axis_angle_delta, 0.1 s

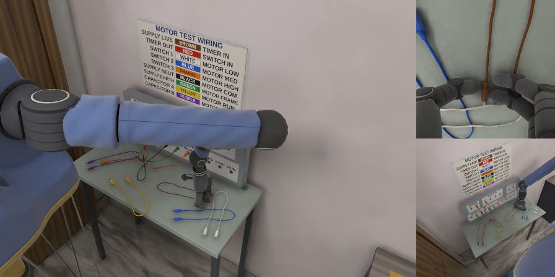R 565 -444 4, 7 -8 -99, 99 16 5, 20, tips 0 -21 158, 15 21 160, -15 21 159. Camera -417 -861 1178, 73 30 -61, 41 -91 3

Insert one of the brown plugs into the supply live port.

position: 0.0 0.0 -0.1; rotation: -0.14 0.99 0.03 0.8; gripper: 1.1; thumb: 0.0 0.5 0.0; index: 0.0 -0.4 0.0; middle: 0.0 -0.2 0.1
